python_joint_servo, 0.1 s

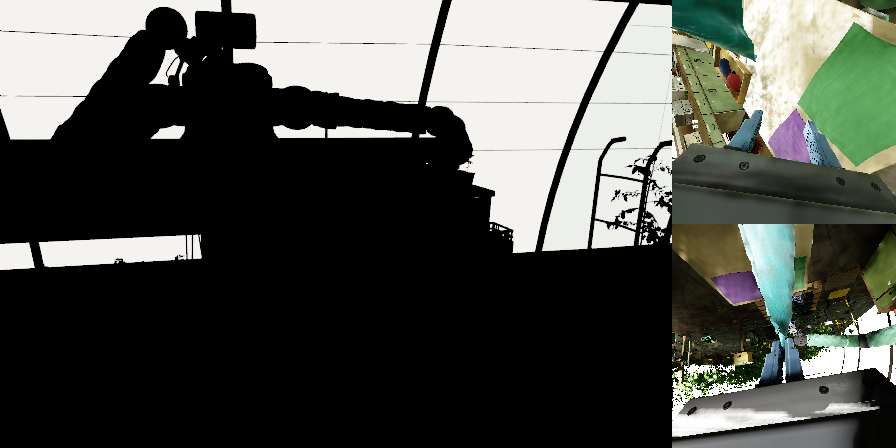R joints 65 25 -37 111 94 -87 -15, 697 32 1328, -1 77 -64, -100 -2 0, 5. L joints 53 83 -62 107 122 -55 28, 686 481 1037, 24 -66 -71, -24 67 -70, 58. Torso joints 755. Base. Camera 1862 -8 1282, -95 22 -23, 22 98 1
right.servo_j([1.128, 0.443, -0.643, 1.944, 1.647, -1.522, -0.261])
right.gripper.move(0.005)
left.servo_j([0.918, 1.453, -1.077, 1.871, 2.124, -0.961, 0.494])
left.gripper.move(0.058)
torso.move(0.755)
base.move(0.000, 0.000, 0.000)

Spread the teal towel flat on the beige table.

right.servo_j([1.116, 0.474, -0.624, 1.964, 1.662, -1.528, -0.260])
right.gripper.move(0.007)
left.gripper.move(0.059)
